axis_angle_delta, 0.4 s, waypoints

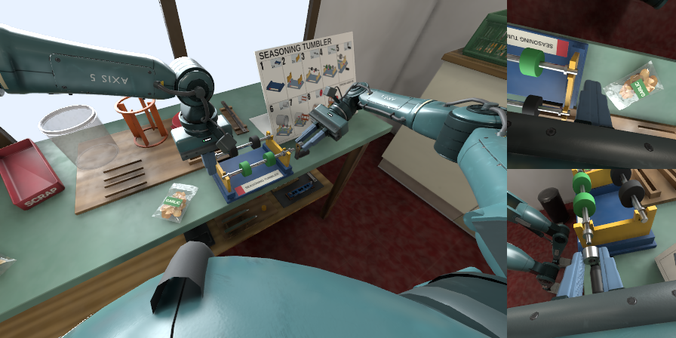R 511 -282 82, -22 84 -49, 97 25 0, 21. L 442 -6 122, 0 0 -100, -24 97 0, 0. Base. Head -15 48. Camera 106 -20 479, 65 -17 -74, -26 -97 0

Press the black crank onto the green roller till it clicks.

right position: -0.3 0.8 -0.1; gripper: 0.0
left position: -0.1 -0.1 -1.5; rotation: 0.69 -0.21 0.69 0.2
base: 0.0 0.0 0.0
